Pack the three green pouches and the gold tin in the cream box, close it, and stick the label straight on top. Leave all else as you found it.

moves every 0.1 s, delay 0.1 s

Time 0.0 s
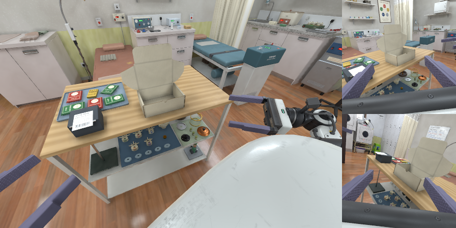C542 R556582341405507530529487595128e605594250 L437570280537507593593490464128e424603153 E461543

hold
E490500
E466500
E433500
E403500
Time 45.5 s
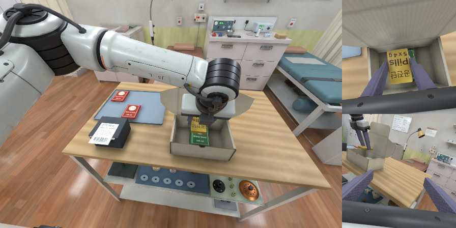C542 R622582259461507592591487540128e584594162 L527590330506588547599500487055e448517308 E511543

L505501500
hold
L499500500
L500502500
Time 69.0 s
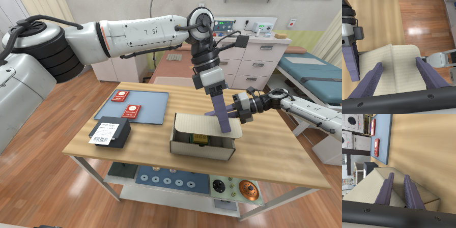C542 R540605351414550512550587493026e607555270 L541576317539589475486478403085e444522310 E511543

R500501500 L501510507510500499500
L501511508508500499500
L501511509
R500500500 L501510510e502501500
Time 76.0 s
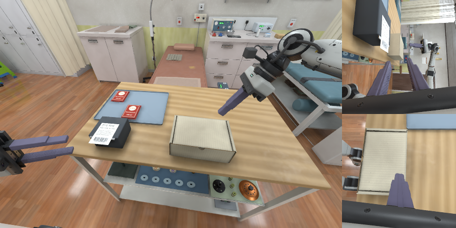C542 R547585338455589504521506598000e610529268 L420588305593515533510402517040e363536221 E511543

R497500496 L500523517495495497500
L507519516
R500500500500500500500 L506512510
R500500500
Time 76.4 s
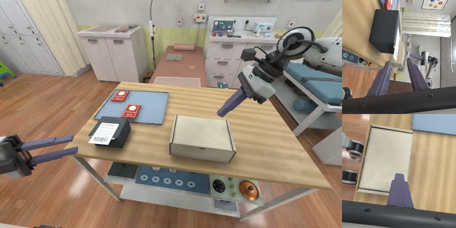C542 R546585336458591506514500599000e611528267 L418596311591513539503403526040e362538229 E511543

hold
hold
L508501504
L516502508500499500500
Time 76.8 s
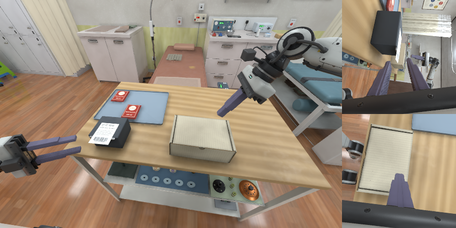C542 R546585336458591506514500599000e611528267 L419597312591513539503403525040e362539230 E511543

L519502508
L517502507
L515503507
L512503506
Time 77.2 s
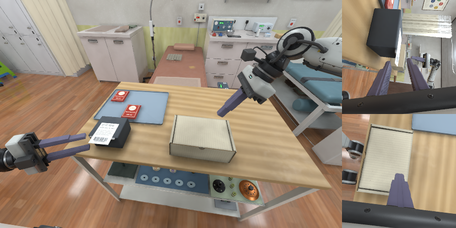C542 R546585336458591506514500599000e611528267 L426598315591513540503403525040e362539233 E511543

L508501503
hold
hold
L499500500500500500460
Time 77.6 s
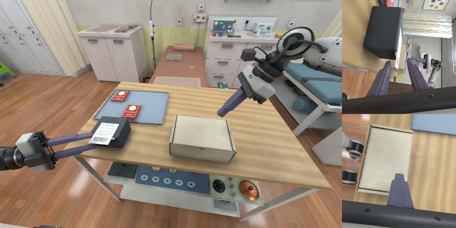C542 R546585336458591506514500599000e611528267 L430599317591513540503403525040e362540235 E511543

hold
hold
hold
hold
hold
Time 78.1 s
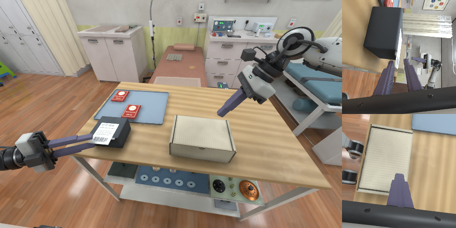C542 R546585336458591506514500599000e611528267 L429599317591513540503403525014e362540235 E511543

hold
hold
hold
hold
L500491499
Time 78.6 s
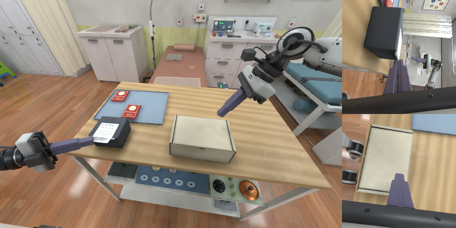C542 R546585336458591506514500599000e611528267 L429599317591513540503403525000e362540235 E511543

L501481498
L504472494500502500500
L511468492
L528476494500502500500e501498488
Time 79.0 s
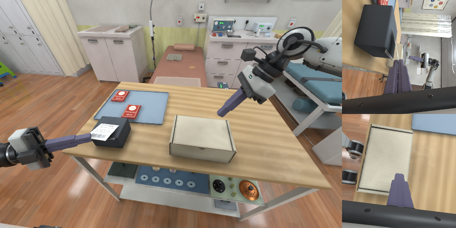C542 R546585336458591506514500599000e611528267 L430591316591513539503403525000e362538230 E511543

L545487498501502499500e499504500
L553495501
L554500502
L554502503
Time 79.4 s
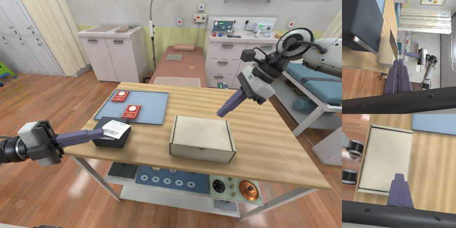C542 R546585336458591506514500599000e611528267 L447585315592512537503403524000e362539229 E511543

L555501504
L555500504
L554501503
L548502502
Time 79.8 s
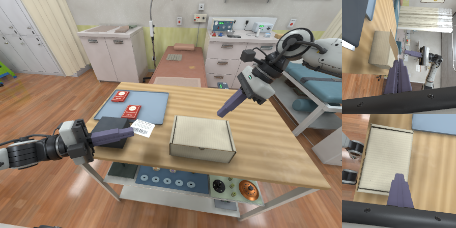C542 R546585336458591506514500599000e611528267 L472585316592512537503403524000e363542244 E511543

L543502502500501501500
L540502503
L539502503
L539502502
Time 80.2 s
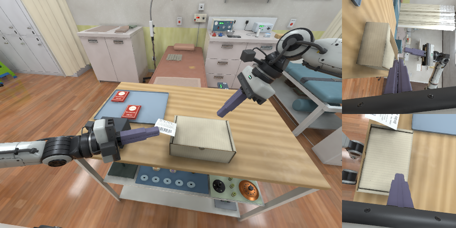C542 R546585336458591506514500599000e611528267 L491585317593512535504403524000e368544264 E511543

L541501502e524514539
L544501503e531507545
L544501504e536502545
L539502503e535498539
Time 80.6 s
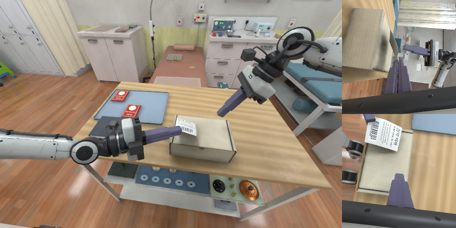C542 R546585336458591506514500599000e611528267 L510585318593512535503403524000e379549282 E511543

L529502502e530496529
L515501502e516499514
Le504501503
hold
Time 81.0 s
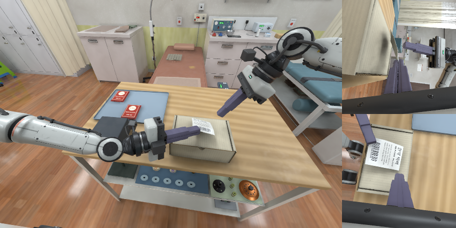C542 R546585336458591506514500599000e611528267 L523586318593512536504403524000e391549294 E511543

hold
R489504500 L500508499
R477508500 L500515498
R470511499 L500517498
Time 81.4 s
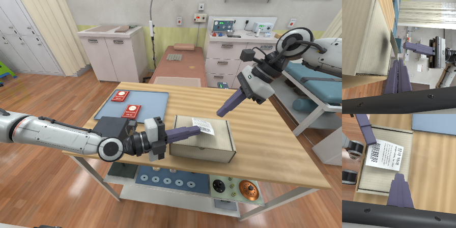C542 R544586336458591506514500599000e610528268 L523587318593512536504403524000e391550294 E511543

R470511499 L500514499500500500513
R475512499 L500509500
R482513500
R489514500
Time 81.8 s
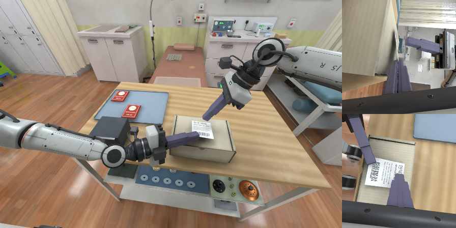C542 R532591336458591506514500599000e606529272 L523593318593512536504403524000e392554294 E511543

R493514501
R496511501
R499507500
R500505500
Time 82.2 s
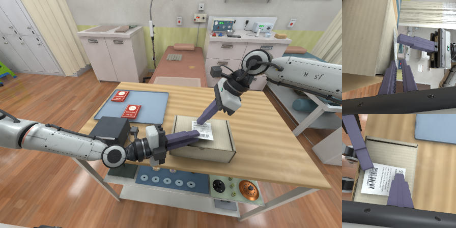C542 R528596336458591506514500599000e604532274 L523593318593512536504403524013e392554294 E511543

R500505500
hold
hold
hold
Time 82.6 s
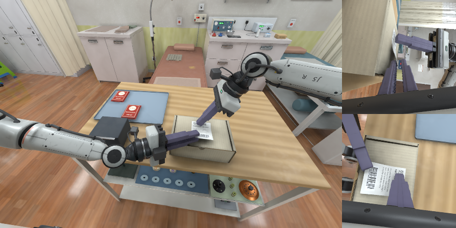C542 R528597336458590506514500599000e604533274 L523593318593512536504403524013e392554294 E511543

L499500497
L497500493
L495500490
L494500487
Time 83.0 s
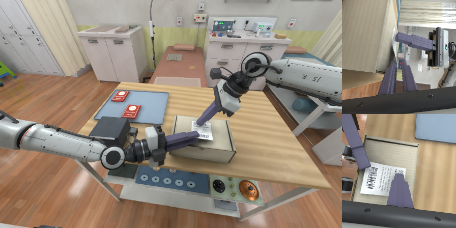C542 R528597336458590506514500599000e604533274 L523593316593512536504403524013e391554294 E511543

L493499486
R500503500 L490498488
R500499498 L481496494
R499494494 L472494500501501500500
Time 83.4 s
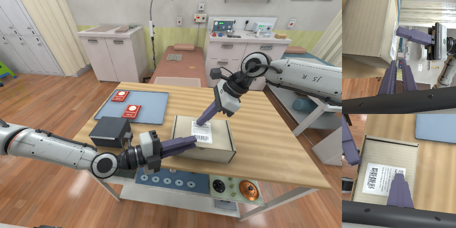C542 R528597336458591506514500599000e604533274 L519592311592512536504403524013e388554291 E511543

R498494488 L470490502504503502500
R497498482 L472489503505505504500
R498502482e509495492 L475489504506507504500e479485472
R499503489 L478491504506507505500e486483479
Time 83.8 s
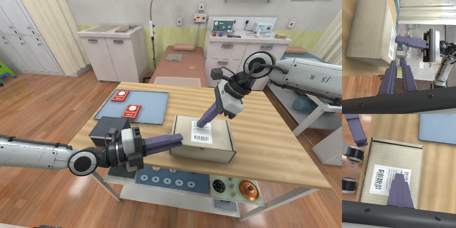C542 R527596331458591506514500599000e606531272 L507588311593514533507402519013e376550277 E511543

R499504496 L482492505507506505500e491479488
R500505498 L483492505507506505500
R500505499 L482491504507507505500
R500504500 L481490503507508506500e494480487
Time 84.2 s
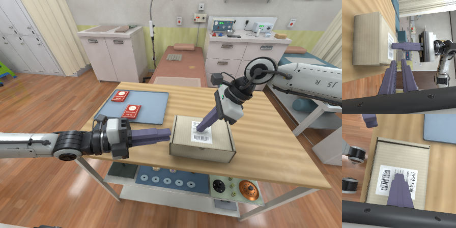C542 R527597328458591506514500599000e608531270 L498585313595518526516402508013e371541270 E511543

R500505500 L480489504508509506540e494488485
L480489505509510507540e493497484
L480490505510510508540e495499486
L480491505510510509540e496499490
